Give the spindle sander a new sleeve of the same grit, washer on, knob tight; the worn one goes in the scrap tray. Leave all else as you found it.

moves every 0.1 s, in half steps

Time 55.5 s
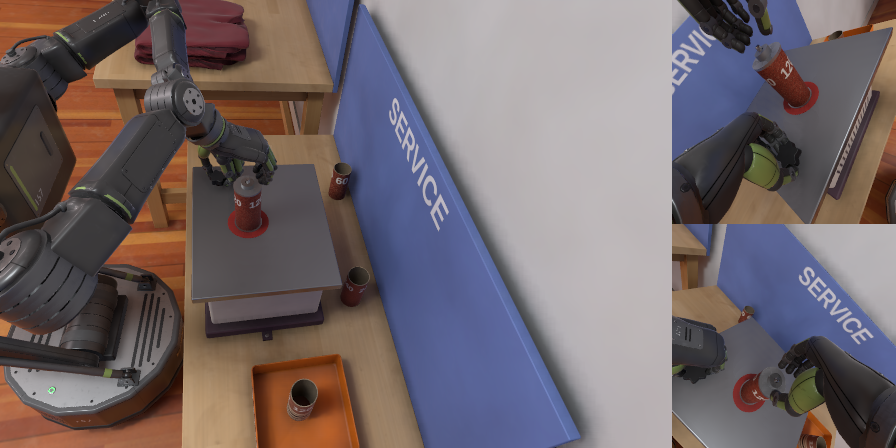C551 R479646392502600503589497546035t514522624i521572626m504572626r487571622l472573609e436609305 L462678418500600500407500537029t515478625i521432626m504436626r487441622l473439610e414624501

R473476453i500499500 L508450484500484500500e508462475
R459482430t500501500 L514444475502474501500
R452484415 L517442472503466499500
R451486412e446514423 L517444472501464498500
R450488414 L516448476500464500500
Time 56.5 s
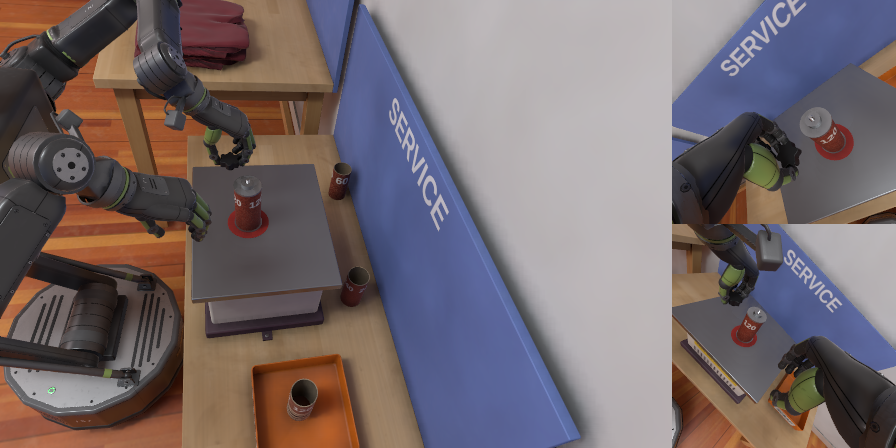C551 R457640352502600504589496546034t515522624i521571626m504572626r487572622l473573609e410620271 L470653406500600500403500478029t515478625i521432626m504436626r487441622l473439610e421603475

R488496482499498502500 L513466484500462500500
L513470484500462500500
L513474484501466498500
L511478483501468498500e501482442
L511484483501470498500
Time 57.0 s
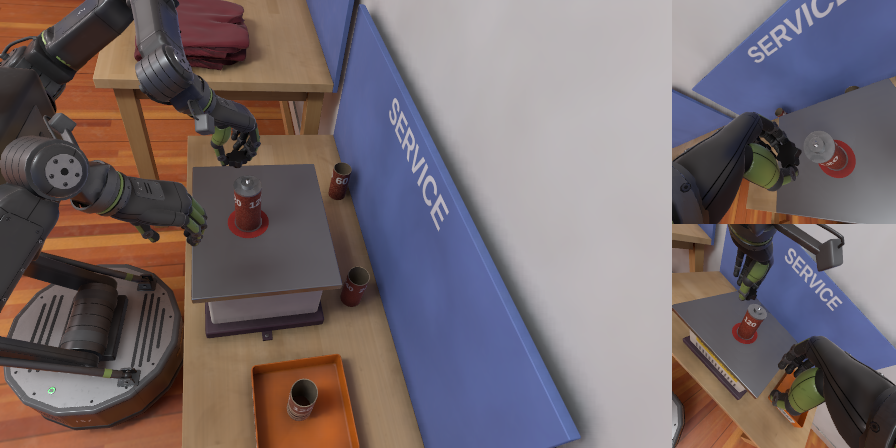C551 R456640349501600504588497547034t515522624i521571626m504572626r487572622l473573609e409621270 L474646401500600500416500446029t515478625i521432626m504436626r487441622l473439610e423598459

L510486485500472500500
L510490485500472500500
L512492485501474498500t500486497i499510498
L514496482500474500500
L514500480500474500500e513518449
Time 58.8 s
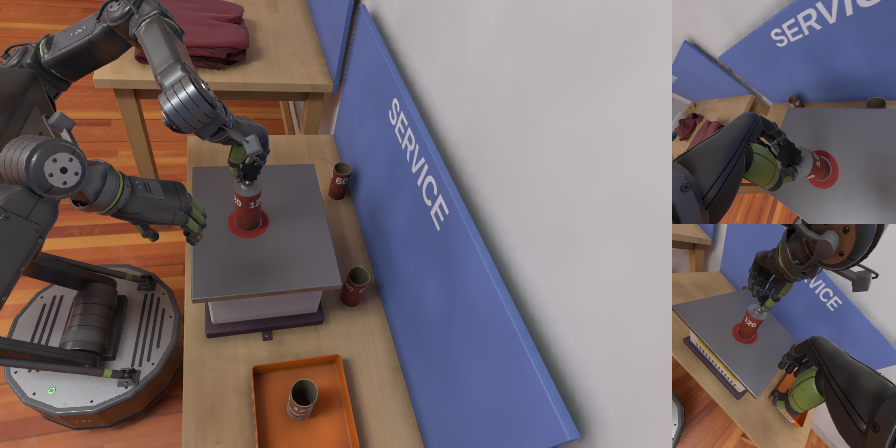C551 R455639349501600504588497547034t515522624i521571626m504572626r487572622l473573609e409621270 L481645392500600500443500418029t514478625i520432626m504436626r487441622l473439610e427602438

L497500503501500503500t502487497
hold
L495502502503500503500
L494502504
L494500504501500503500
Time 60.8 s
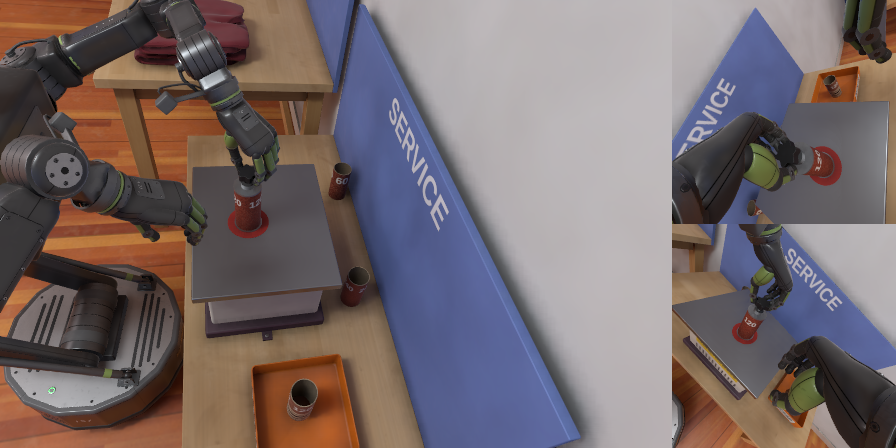C551 R456639349501600504588497547034t515522624i521571626m504572626r487572622l473573609e409621270 L481648393503600504420500560028t514476624i521430626m504435626r487441622l473439610e429615473

L494496500499532502500
L493494502
L493492502
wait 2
L493494502t501492498i499508498m500503499
L493496502500500500500t500501500i500501500m500501500
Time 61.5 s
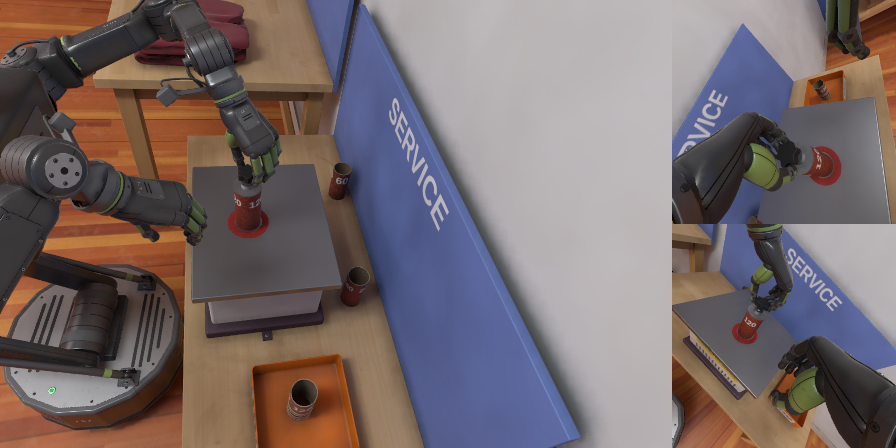C551 R456639349501600504588497547034t515522624i521571626m504572626r487572622l473573609e409621270 L481647393503600504426500567029t514476624i521430626m504434626r487441622l473439610e429617475

Lt500502500i500498500m500498500r500498500l500498500
L494498500t500504500i500496500m500496500r500495500l500495500
L496500500t500510500i500492499m501490499r500484500l500487500
L498500499499500502500t501520500i500480498m501475498r500470500l498473500
L514498492496500505500t501518500i500482499m501475498r500474500l499474498
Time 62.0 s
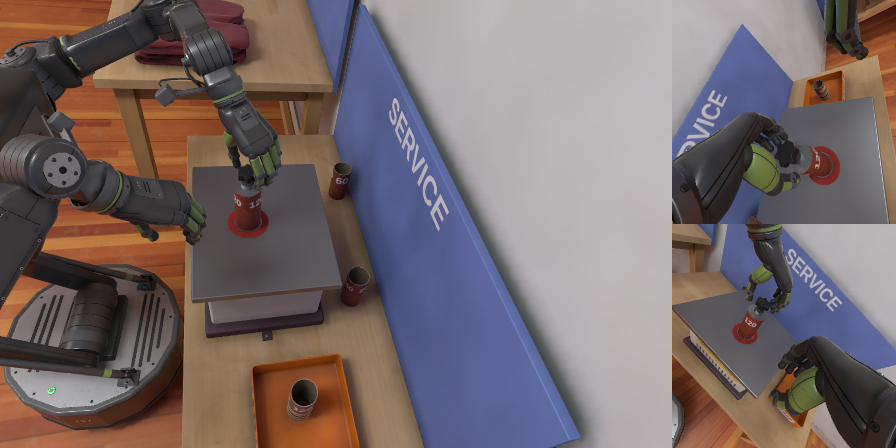C551 R455639349501600504588497547034t515522624i521571626m504572626r487572622l473573609e409621270 L481647392502600503426499567062t514491624i521413625m504415625r487418623l471416611e430617475

L529496486492500505500i500489500m500486499r500484499l501484497
L528496483i500498500m500498500r500494499l501495498
L520496486t500501500
L524496499500492500500
L533498509500484500500l500497499
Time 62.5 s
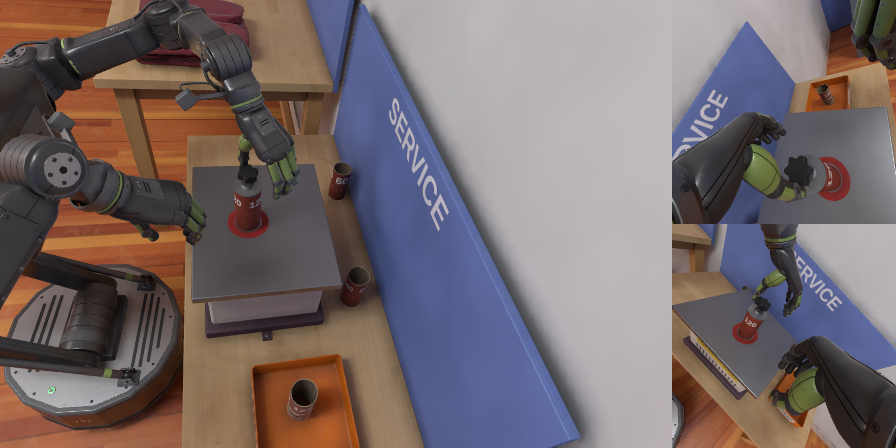C551 R455639349501600504588497547034t515522624i521571626m504572626r487572622l473573609e409621270 L488647389500600500424500565081t515504624i521408625m504408625r487408622l473409609e432619469

L538496502499482497500t500493501
L537496487499480497500t500492501
L525498475500480500500t502491501
L508498469500480500500t504492501
L490496470501482498500
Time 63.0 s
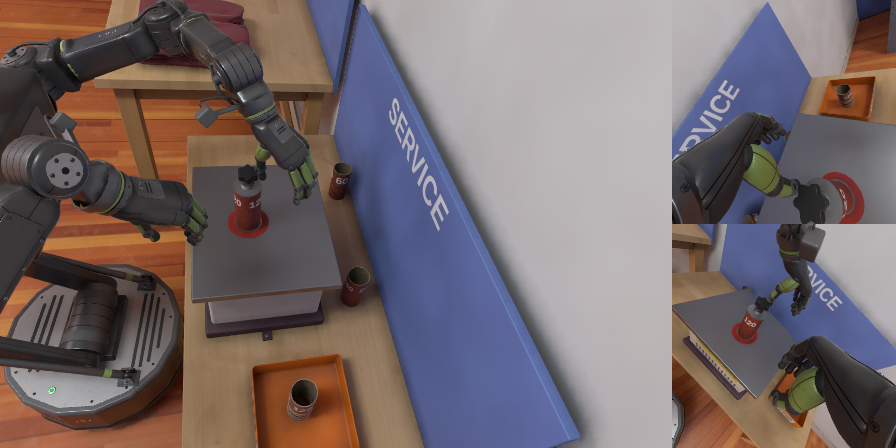C551 R456639349501600504588497547034t515522624i521571626m504572626r487572622l473573609e409621270 L496647385500600500414500551072t511495624i521408625m504408625r487408622l473406608e434617461

L476498478501482498500t506499500
L467498491500480500500t506502500e490476498
L463500507500480500500t505505500
L466500526500480500500t503508500
L472500539500480500500t500510499
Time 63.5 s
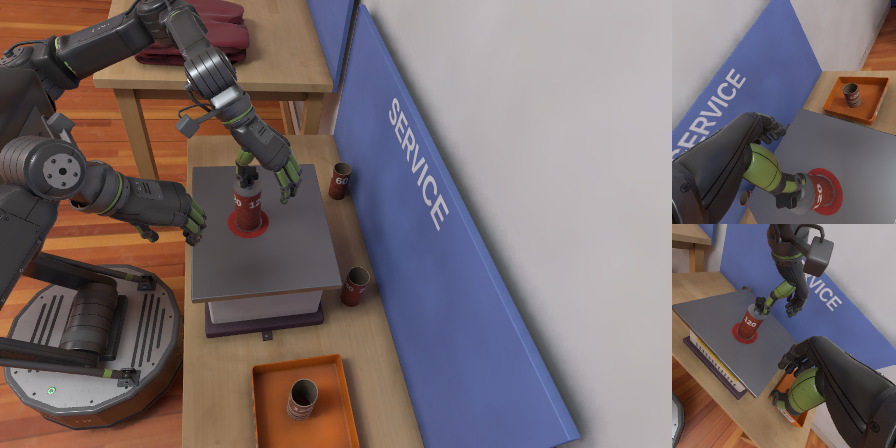C551 R455639349501600504588497547034t515522624i521571626m504572626r487572622l473573609e409621270 L488647384500600500406500534069t522492625i521408625m504408625r487408622l473406608e432612461

L486500546500480500500t496510499
R499498504 L502500550500482500500t492509499
L520498548500482500500
L532498538503482499500t489499500
L541498522503480499500t489494500
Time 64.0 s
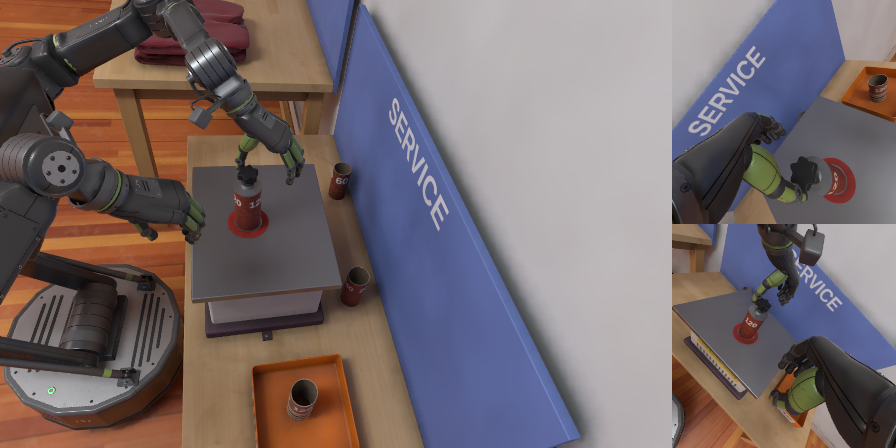C551 R455639350501600504588497547034t515522624i521571626m504572626r487572622l473573609e409621270 L490647394500600500402500519085t516508623i521408625m504408625r487408622l473406608e430611466

L541498505500480500500t494491500
L531500486500482500500t499492501
L519498478501482498500t502494501
L502498473501480498500t505495501
L485498473498480499500t507498501
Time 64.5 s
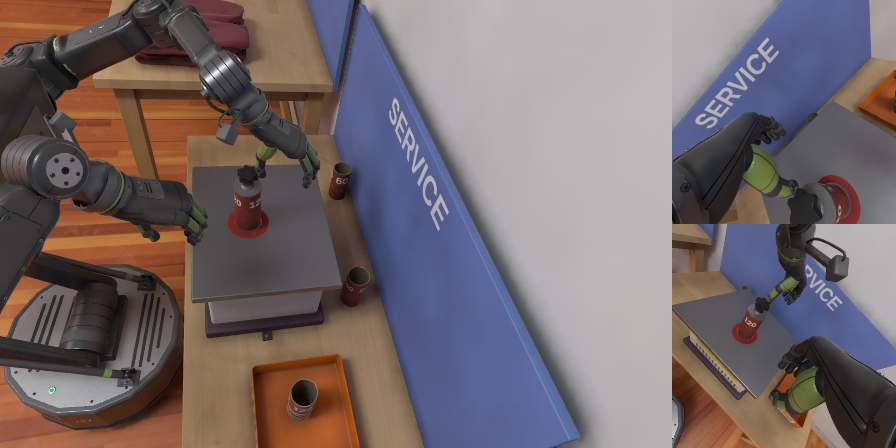C551 R456639349501600504588497547034t515522624i521571626m504572626r487572622l473573609e409621270 L497648390500600500400500500070t508493624i521408625m504408625r487408622l473406608e432610456

L471500480498480499500t508501501
L460500493501480498500t508506500
L455500510503480499500t505510500
L459500527500480500500t500512499
L471500540500482500500t496511499
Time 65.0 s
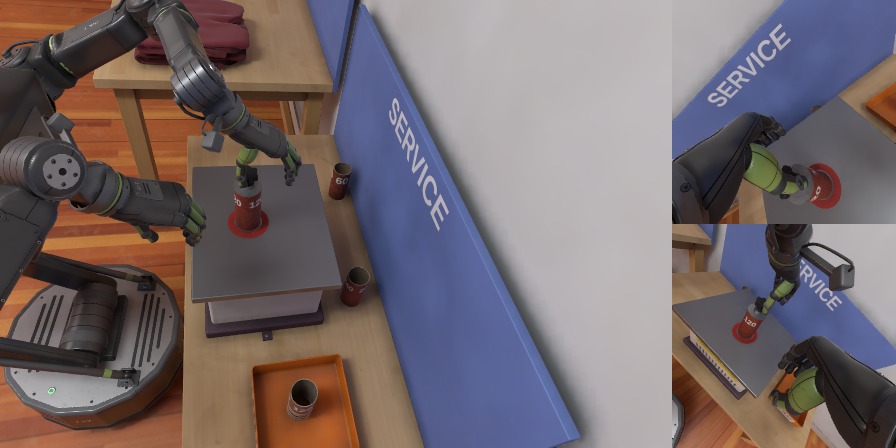C551 R455639349501600504588497547034t515522624i521571626m504572626r487572622l473573609e409621270 L489648389500600500401500483072t523495625i521408625m504408625r487408622l473406608e430606455

L485500550500482500500t493508499
L502498550500482500500t491503499
L517498545502482501500t490497500
L529498535500480500500t492493500
L537498521500480500500t497491501
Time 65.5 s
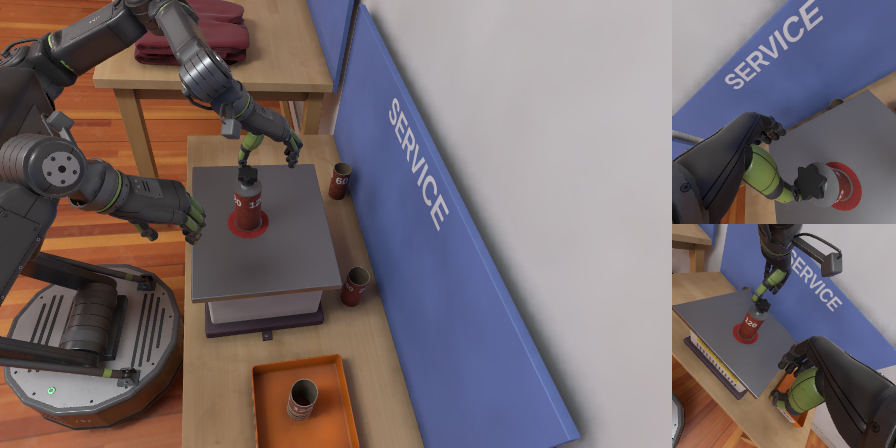C551 R455639350501600504588497547034t515522624i521571626m504572626r487572622l473573609e409621270 L491648401500600500406500465081t509503623i521408625m504408625r487408622l473406608e428606460

L534498500500480500500t501492501
L525498484500480500500t504494501
L510498474501480498500t507495501
L495500468501480498500t509499501
L479500472501482498500t509503501
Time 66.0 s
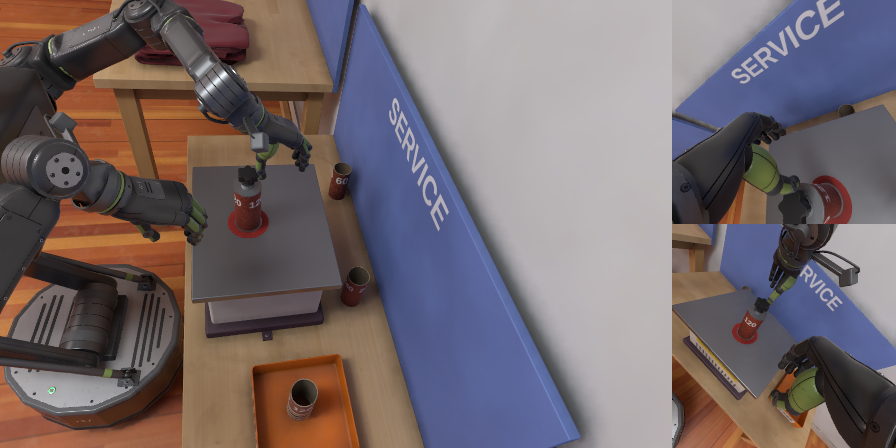C551 R456639349501600504588497547034t515522624i521571626m504572626r487572622l473573609e409621270 L496648396500600500414500449067t514490625i521408625m504408625r487408622l473406608e431607448

L465500480500482500500t507507500
L457500496500480500500t503509499
L454498512501480498500t498509499
L459498529500482500500t495508499
L470498540500482500500t492506499
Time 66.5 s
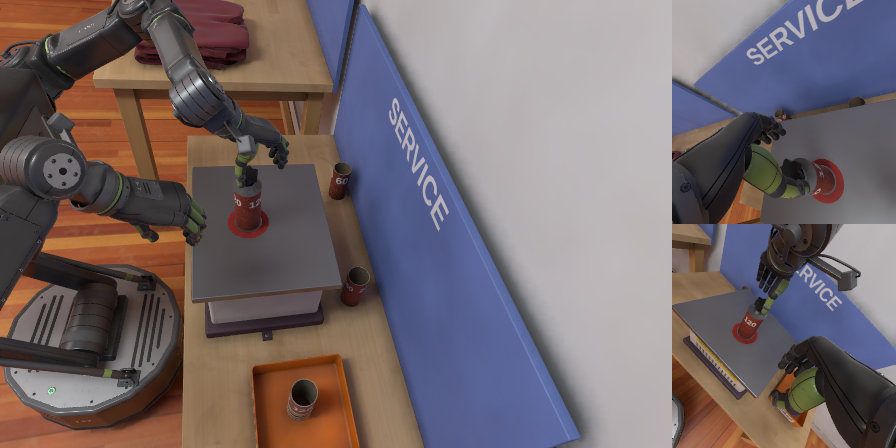C551 R455639349501600504588497547034t515522624i521571626m504572626r487572622l473573609e409621270 L486648395500600500423500436078t523501624i521408625m504408625r487408622l473406608e429604448

L486498546500482500500t491501500
L502498550502482501500t490497500
L517498543502482501500t493493501
L531498531500480500500t498491501
L534500511500480500500t502492501
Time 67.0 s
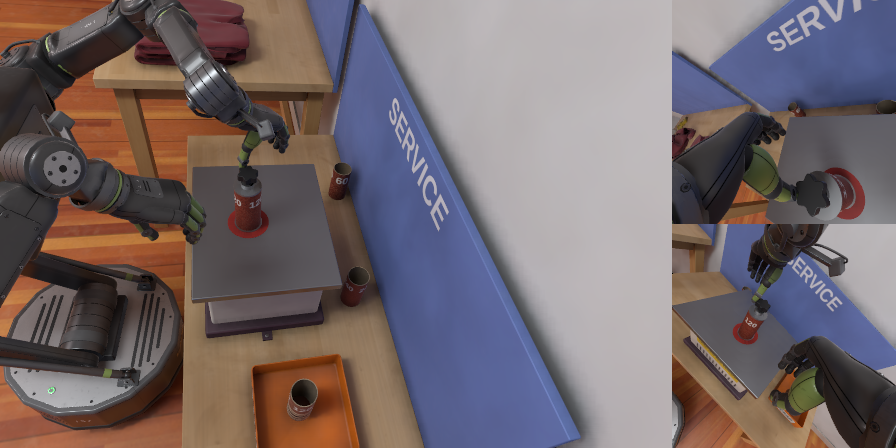C551 R455639350501600504588497547034t515522624i521571626m504572626r487572622l473573609e409621270 L488648406500600500437500423078t506501623i521408625m504408625r487408622l473406608e429604451

L530498495500480500500t506492501
L519498478501480498500t509496501e513524449
L506500468501482498500t510501501
L490502466500482500500t509505500
L475500471500480500500t506508500
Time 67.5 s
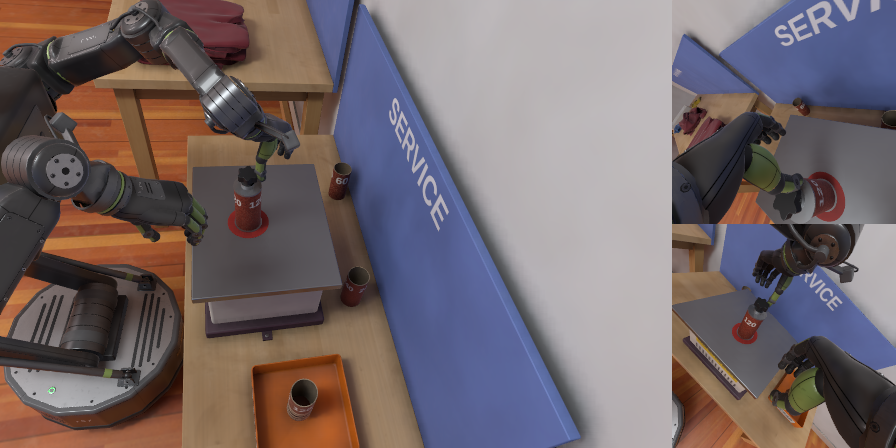C551 R456639349501600504588497547034t515522624i521571626m504572626r487572622l473573609e409621270 L491649399499600500451500413068t519491625i521408625m504408625r487408622l473406608e431608439

L462498481501480498500t501509499
L453498494501482498500t497509499
L453498512500482500500t495508499e490482513
L459498523500484500500t492504500e486474518
L466498517500490500500t491500500e487478512
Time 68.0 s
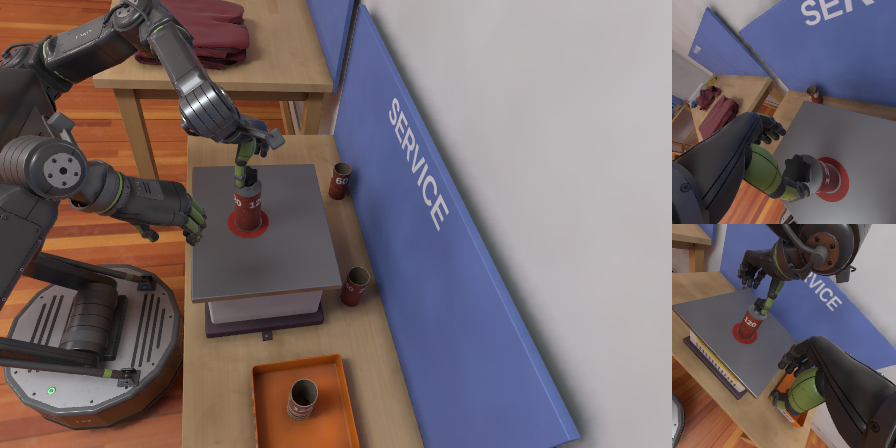C551 R455639349501600504588497547034t515522624i521571626m504572626r487572622l473573609e409621270 L481649399500600501466501406081t521504624i521408625m504408625r487408622l473406608e429605439

L475498499t491496500
L496496471t495495500
L514496452t500496500
L512500464t502497500
L502500488
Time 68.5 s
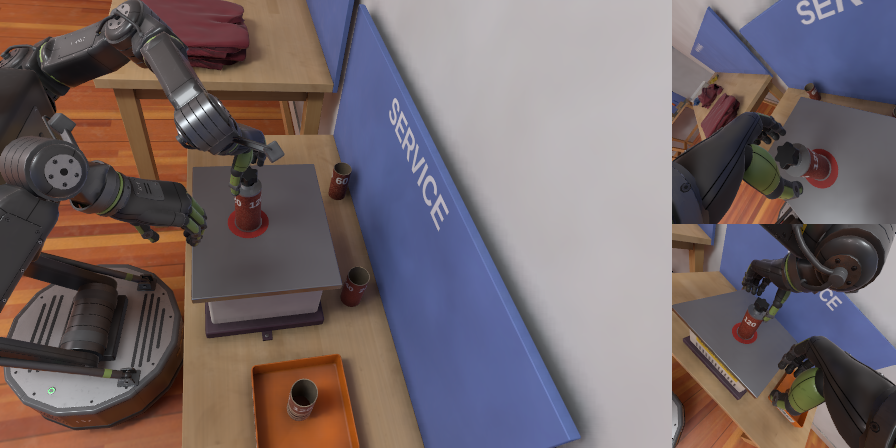C551 R456639349501600504588497547034t515522624i521571626m504572626r487572622l473573609e409621270 L480649392499600501467501406076t513499624i521408625m504408625r487408622l473406608e428606431

hold
L498496506
hold
L499498504
L500498517498500499500
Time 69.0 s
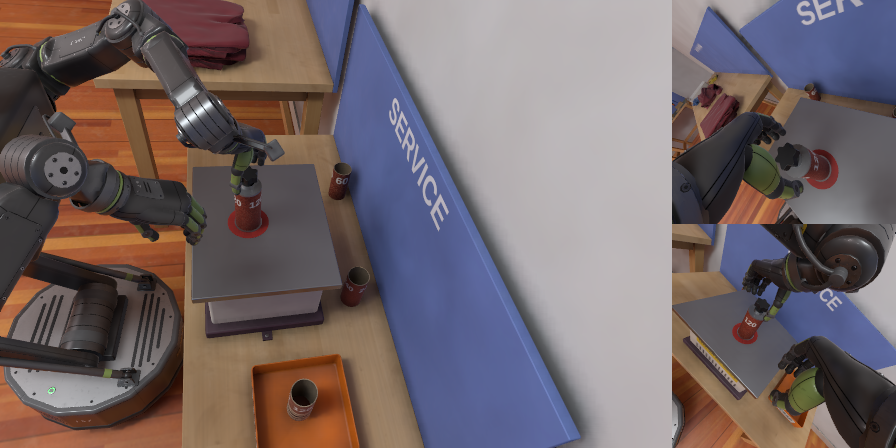C551 R455639349501600504588497547034t515522624i521571626m504572626r487572622l473573609e409621270 L480649392500600501467500406075t514498624i521408625m504408625r487408622l473406608e428606431

L501498530
L504498534
L504498529
L492498527t501500501
L483498532
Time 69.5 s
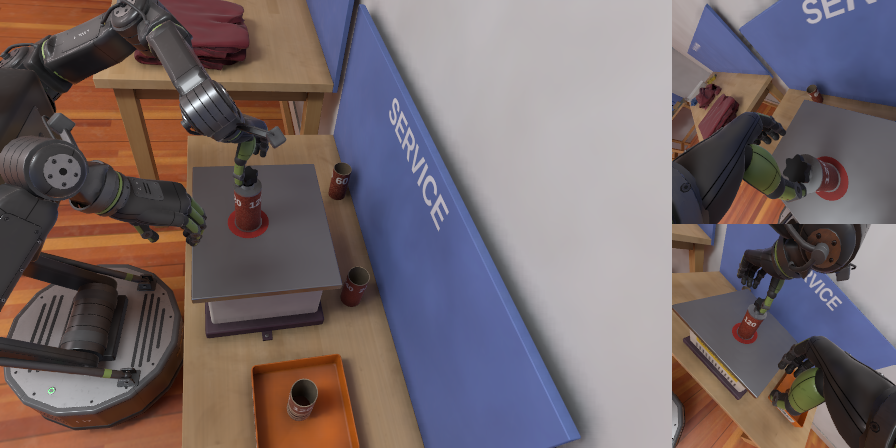C551 R455639349501600504588497547034t515522624i521571626m504572626r487572622l473573609e409621270 L480648399500600500467500406081t517504624i521408625m504408625r487408622l473406608e429604439

L488498541t498495501
L495498545t497491501
L492498538t499489501e492486527
L484500519t502488501e488482515
L479500481t502494500e495494485
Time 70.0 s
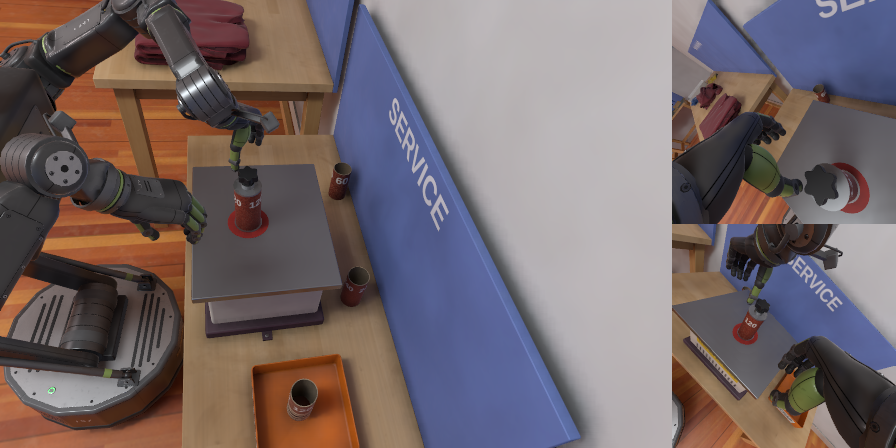C551 R456639350501600504588497547034t515522624i521571626m504572626r487572622l473573609e409621270 L477649407500600500467500406072t514495624i521408625m504408625r487408622l473406608e427601447

L484498447t501501500e505508455
L505496431t501503500
L523498436t500503500
L518500464
L505498491
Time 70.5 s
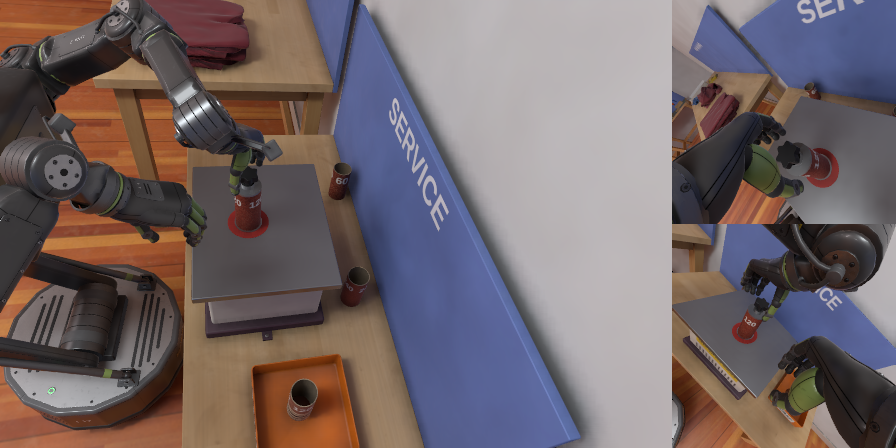C551 R456640349501600504588497547034t515522624i521571626m504572626r487572622l473573609e409621270 L480649392500600500467500406074t515497624i521408625m504408625r487408622l473406608e428605432

Lt500501500
hold
hold
hold
L498498499500490500500t500488500i500513500m500512500r500512500l500511502
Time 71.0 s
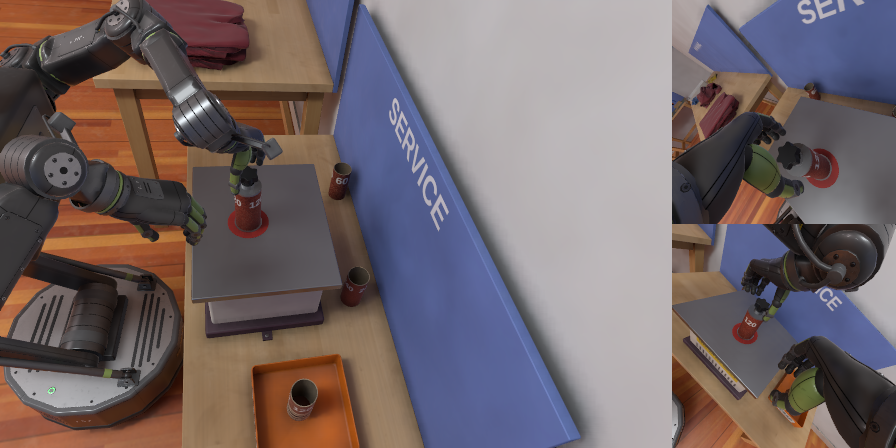C551 R455639349501600504588497547034t515522624i521571626m504572626r487572622l473573609e409621270 L480649392500600500467500406075t515498624i521408625m504408625r487408622l473406608e428605432

L497498501500482500500e490496475
L497498501500480500500t500489500i500512500m500512500r500512500l500513501e484490468
L497496501501480498500t500490500i500512500m500512500r500512500l500511500
L497498501501488498500t500490500i500512500m500512500r500512500l500510500e493498480
Lt500491500i500512500m500512500r500512500l500510500
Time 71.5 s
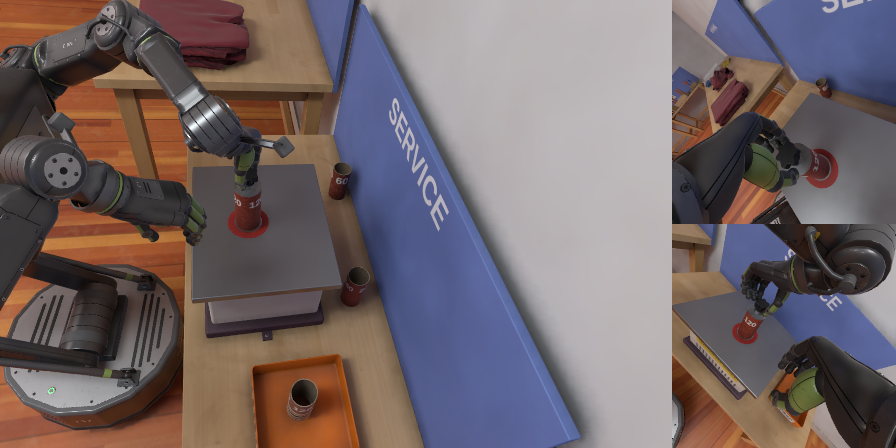C551 R455639349501600504588497547034t515522624i521571626m504572626r487572622l473573609e409621270 L480649392500600500483500402038t515481624i521429625m504428625r487428622l473426610e426604425

L497498503t500490500i500509500m500512500r500512500l500511500
L497498503500504500500t500501500i500501500m499500500r500505500l500506500
L497500501499524502500t501486496i500507497m500501498e507502526
L497500501499548502500t502471491i500514495m500504497e515504555
L499500504500572500500t503464486i499521493m501509496
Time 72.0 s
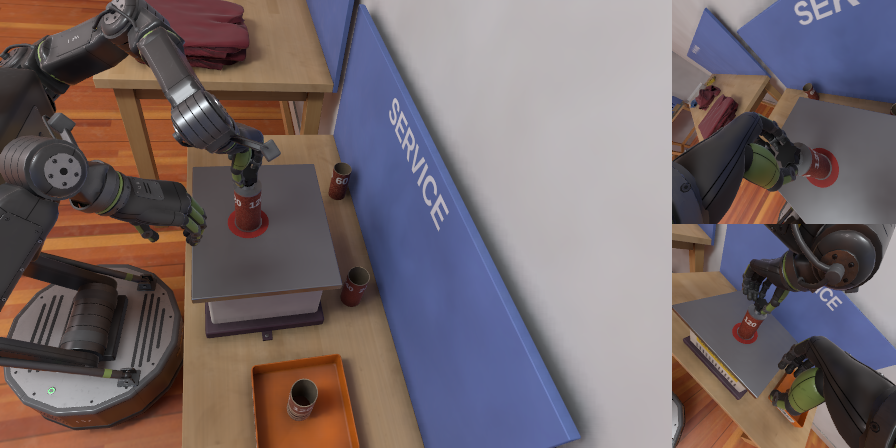C551 R455639349501600504588497547034t515522624i521571626m504572626r487572622l473573609e409621270 L480649392500600500465500406030t516476624i521430625m504432625r487436622l472435610e427604432

L499500504498588499500i499522493e506492588
L500498504498594499500t503465486i499524492m501511496r500502500l500502500
L500500504500596500500t502466487i499525492m501511497
L499500502500594500500i499525492e504520589
L499500502499594502500
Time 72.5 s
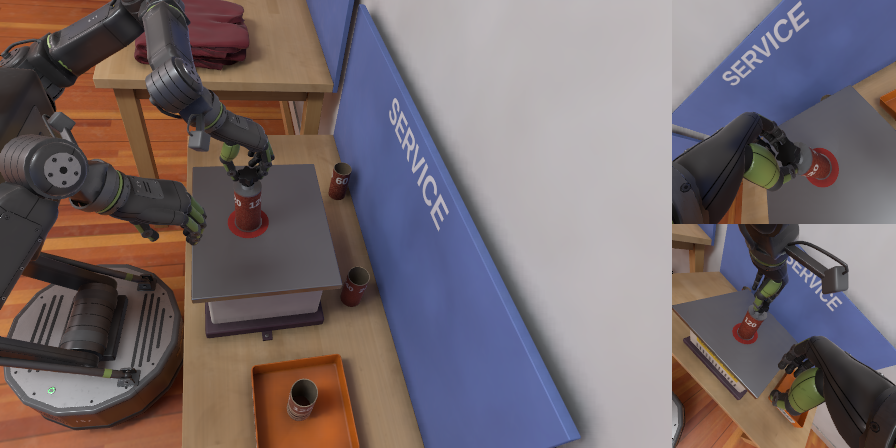C551 R455639350501600504588497547034t515522624i521571626m504572626r487572622l473573609e409621270 L480648392500600500403500476028t516475624i521430626m504433625r487438622l472437610e428604457

L499500502499596502500
L498502499499594502500
L498502499499594502500
L498500499499592502500
L496500500499580502500
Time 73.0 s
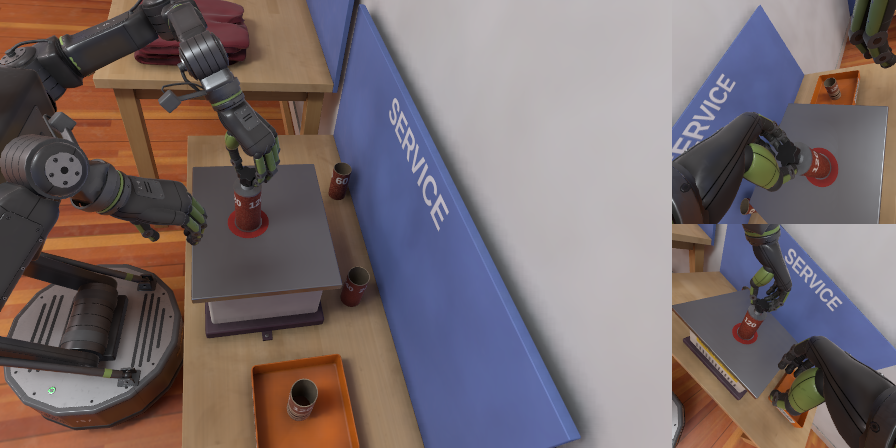C551 R456639350501600504588497547034t515522624i521571626m504572626r487572622l473573609e409621270 L481648393500600500419500559028t515475624i521430626m504433625r487438622l472437610e429617474

L496500500500560500500
L496500500500534500500
L494500500499512502500
Lt499466486
hold
Lt498474491i500520494m501508497
L494502498t499491498i500507499m500503499
Lt500501500i500499500m500499500r500499500l500499500
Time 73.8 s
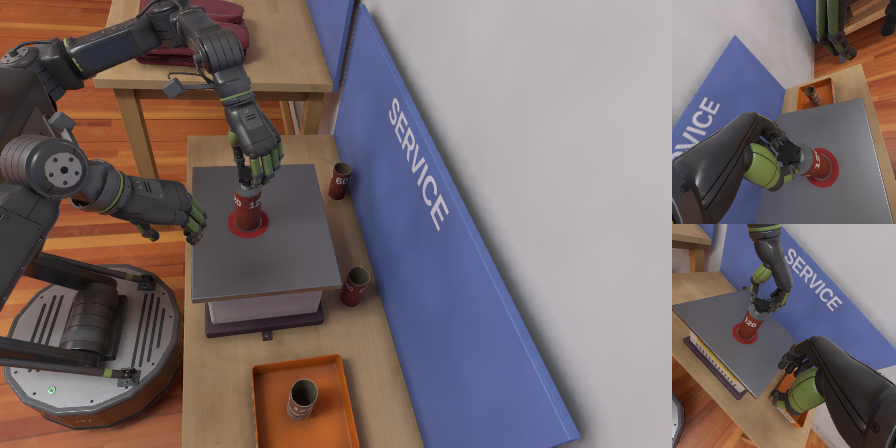C551 R455639350501600504588497547034t515522624i521571626m504572626r487572622l473573609e409621270 L481648393501600499433501575030t518476624i521429626m503433625r487438622l472437610e431622476

L494504500t500503500i500497500m500497500r500496500l500496500
L494506500501498503500t500504500i500495500m500495500r500494500l500494500
L494504500501476503500t499515500i500485499m501484500r500483500l499483500
L494502500502452501500t498512500i500488499m501484500l500486500
L495498502502428501500t498507500i500495500r500488500l501488499
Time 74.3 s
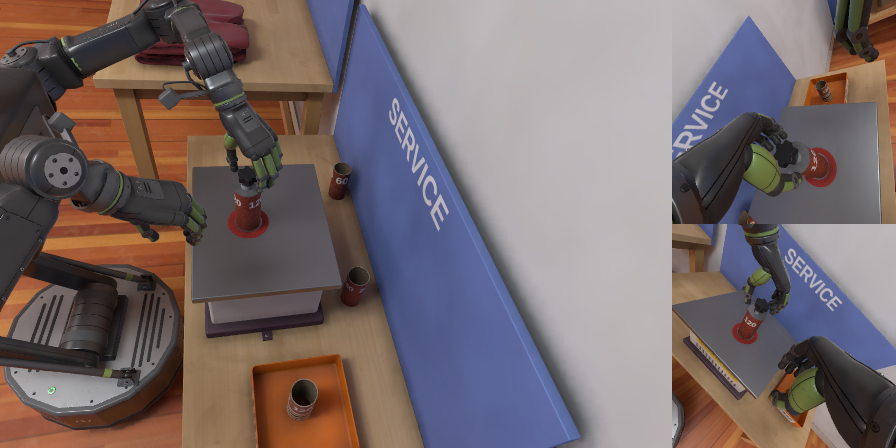C551 R455639349501600504588497547034t515522624i521571626m504572626r487572622l473573609e409621270 L480649392500600500417500556058t517489624i521415625m504417625r487421622l472420610e430619476

L497498503500412500500m500498500r500494500l501494499
L497498503500406500500m500502500
L497498501500404500500i500501500
L499496502501402498500
L497496501501404498500
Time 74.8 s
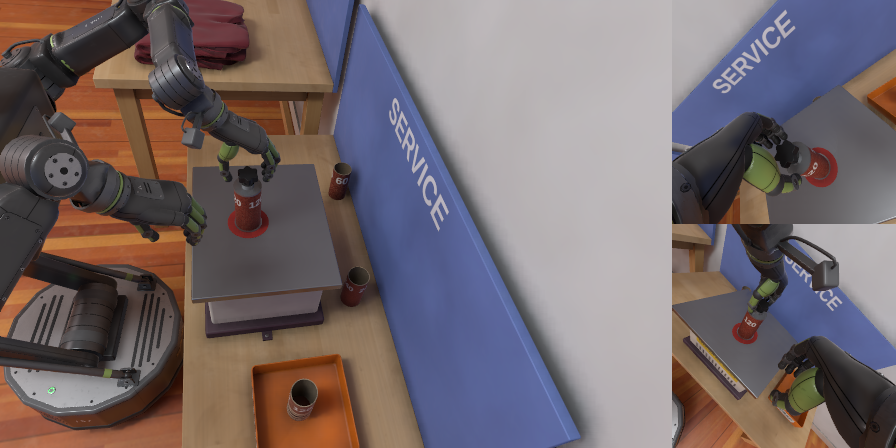C551 R456639349501600504588497547034t515522624i521571626m504572626r487572622l473573609e409621270 L480649392500600499405500470057t516489624i520417626m504417625r487417622l473415609e429606460

L496496500500404500500t499500500
L497496503500404500500
L497498501500406500500
L496498499500408500500e497508404
L496498500502422501500e485498411
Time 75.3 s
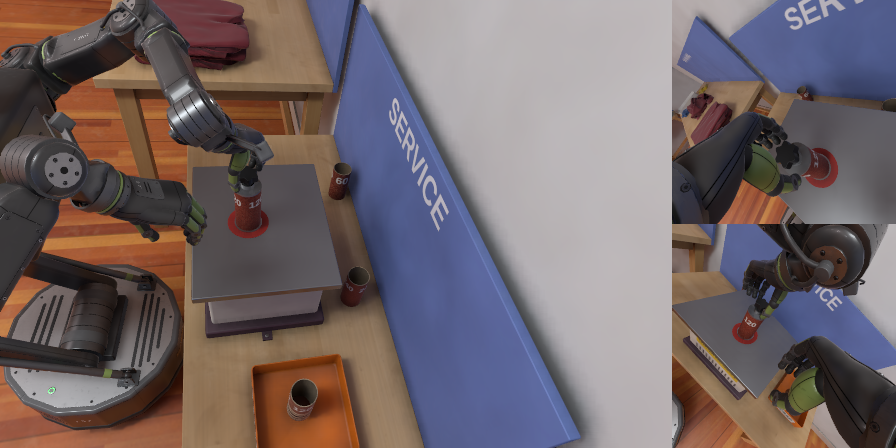C551 R456639349501600504588497547034t515522624i521571626m504572626r487572622l473573609e409621270 L480650392500600500464500407057t515489624i520417626m504417625r487417622l473415609e429605435

L497496501500440500500e476490424
L497494501499468497500
L497496501501490498500
hold
L499500504
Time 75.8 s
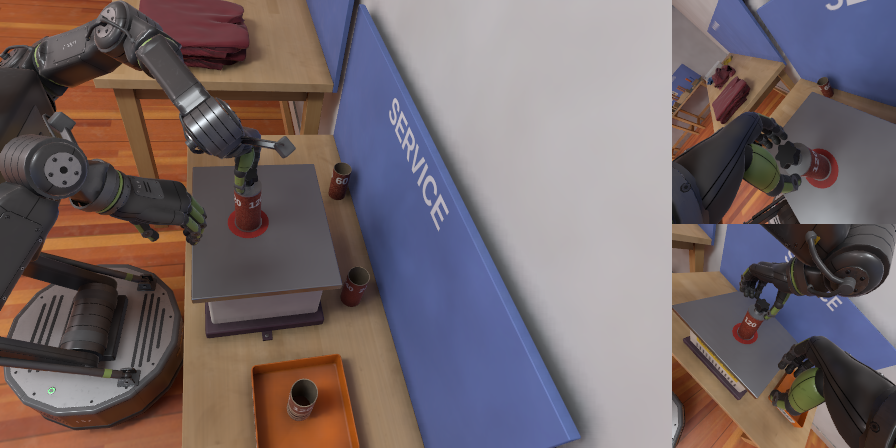C551 R455639350501600504588497547034t515522624i521571626m504572626r487572622l473573609e409621270 L480649392500600500485500401057t515489624i520417626m504417625r487417622l473415609e426604425

L499498502t500494500i501505500m500506500r500506500l500507500
L502494501t500488500i501511500m500512500r500512500l500513500
L504492501497502501500t500488500i500512500m500512500r500512500l500512500
Lt500489500i500513500m500512500r500513500l500512500
Lt500490500i500513500m500512500r500512500l500511500
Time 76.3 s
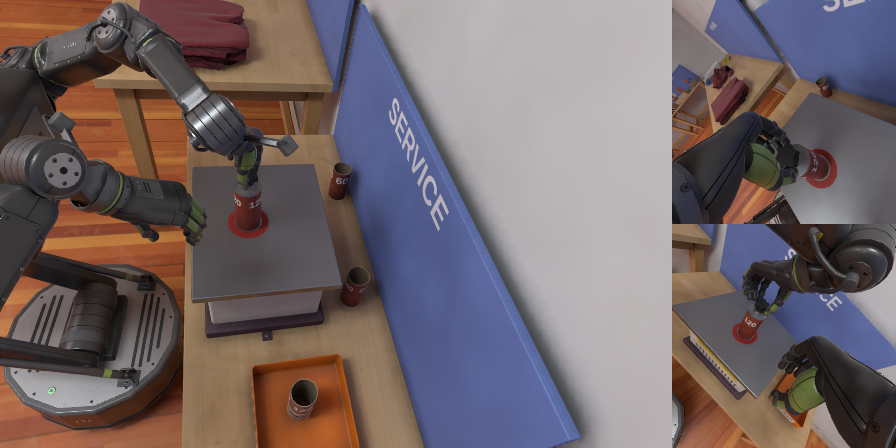C551 R455639349501600504588497547034t515522624i521571626m504572626r487572622l473573609e409621270 L481648392500600499484499401033t515479625i521431626m504430626r487433622l472432609e426605425

L499498502t501495499i500503499m500501499r500503500l500502500
Lt502479494i499508496m500503497
Lt504465487i499515494m501507496
L499498502500504500500t504464486i499518494m501510496
L498498506500524500500t505464486i499522493m501514496r500503500l500503500e503492525
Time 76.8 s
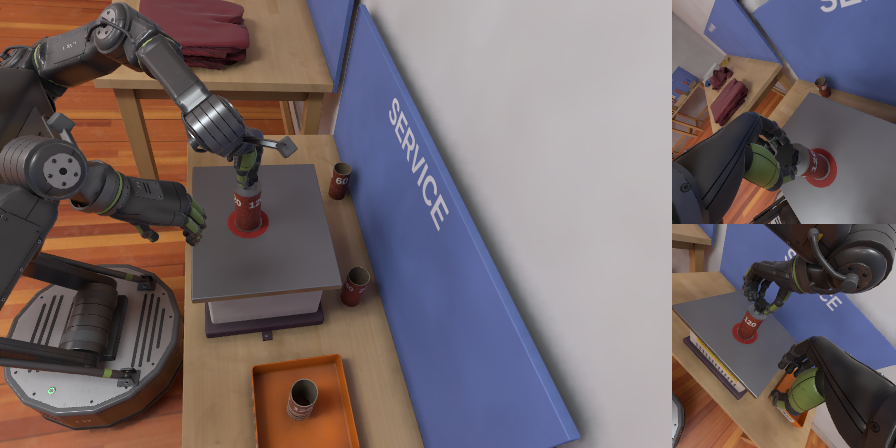C551 R455639349501600504588497547034t515522624i521571626m504572626r487572622l473573609e409621270 L480649392499600500480499402030t515475624i521430625m504429625r487434622l472432609e426605425

L500498506500550500500t504465486e511494556
L502498507500574500500e518500580
L502500505498590499500t499465486i500523493
L505500504498596499500t494465486m501509497
L506500502498598499500t488465486i502524493e492492591
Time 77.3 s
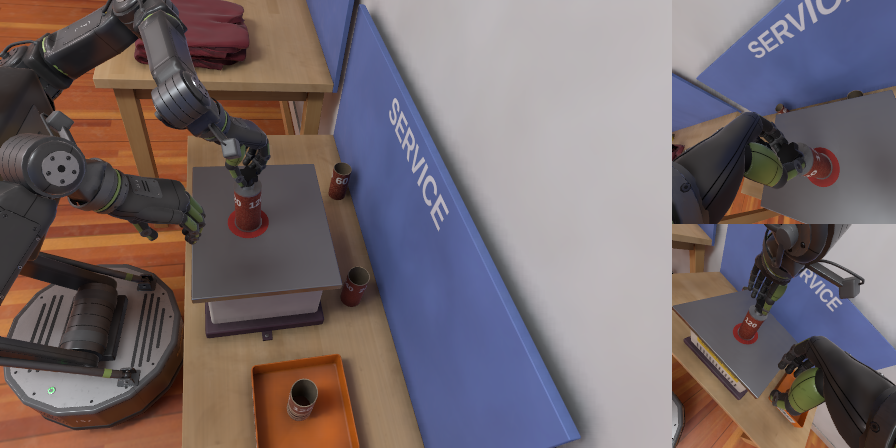C551 R455639350501600504588497547034t515522624i521571626m504572626r487572622l473573609e409621270 L480648393499600500425499434025t531474623i517430625m504436624r487437622l472435609e428603446

L507500498498600499500t482466486i503523493m501504498e500512592
L501500503500598500500t480468487i501523492m501505498
L500498504499584497500t478470487m502507497
L499498502499568497500t486469487i501524492m502509497r500503500l500503500
L500496500498544499500m502507498r500505500l500505500
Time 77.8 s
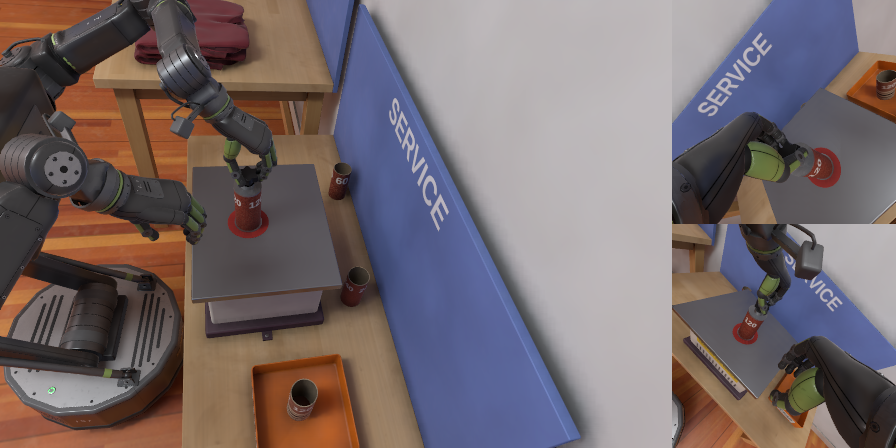C551 R455639350501600504588497547034t515522624i521571626m504572626r487572622l473573609e409621270 L481649393500600502400500507010t544463619i519433625m502442623r487439622l472437609e428608465

L499496497
hold
hold
Lt482476491i501522493
L498494495t481485497i501513496m501496500r500492501l499493502
Lt478510505i501493500m500481502r500482501l497480502
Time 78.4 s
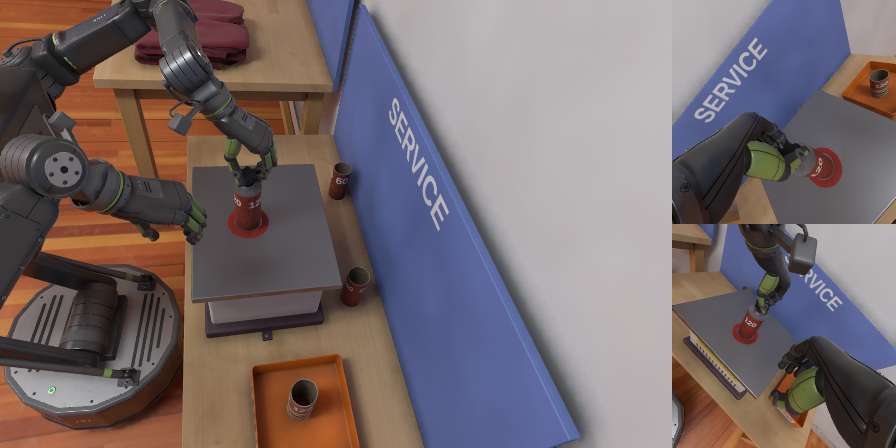C551 R455639350501600504588497547034t515522624i521571626m504572626r487572622l473573609e409621270 L481649393500600502401500511010t545463619i519433625m502442623r487438623l471436611e428608467

L496492494t476530506i502480500m500475503r500472500l501472499
L498476495t475534505i502478500m501470503r501479499l501480498
L496464509t479535500i501483499m502482500r501486498l502489498
L483458515497504501500t487513498i500494499m501492499l501496499
L467462517498508499500t494501500i500499500l501498499
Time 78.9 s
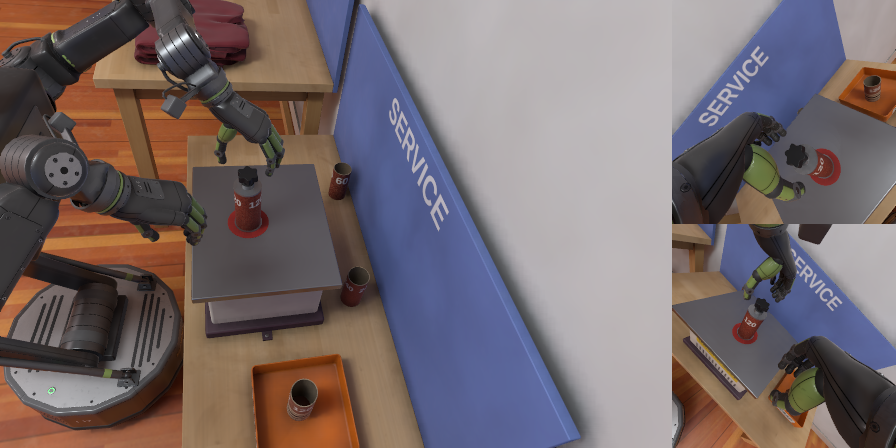C551 R455639350501600504588497547034t515522624i521571626m504572626r487572622l473573609e409621270 L479641394500600500401500514075t514500623i521410625m504411625r488411621l472410609e427606468

L446460524500512500500t499495501
L427456532500518500500
L418454539500522500500
L417456543499524502500
L418458541499522502500
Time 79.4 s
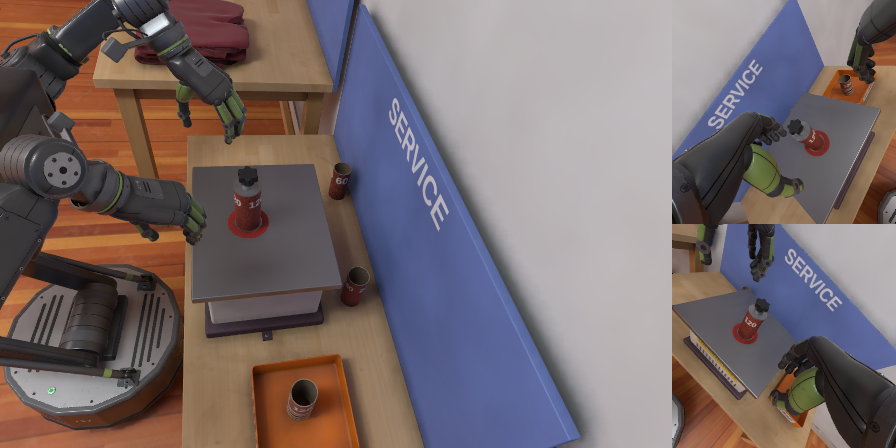C551 R455639350501600504588497547034t515522624i521571626m504572626r487572622l473573609e409621270 L459630403500600500405500533070t515496624i521410625m504411625r488410621l473412610e418604481

L423458539500520500500
L439466530502514501500
L458478520501506503500
L477488508
hold
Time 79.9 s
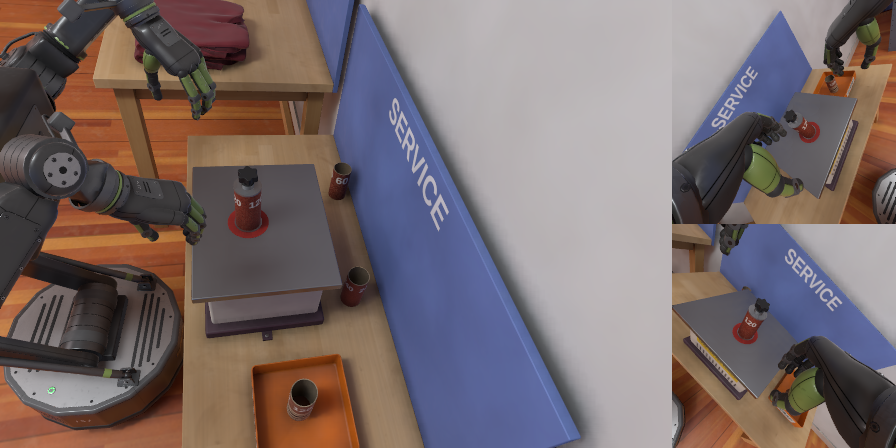C551 R455639349501600504588497547034t515522624i521571626m504572626r487572622l473573609e409621270 L447624408500600500408500540070t515496624i521410625m504411625r488410621l473412610e411603489

L499498502
hold
hold
hold
hold
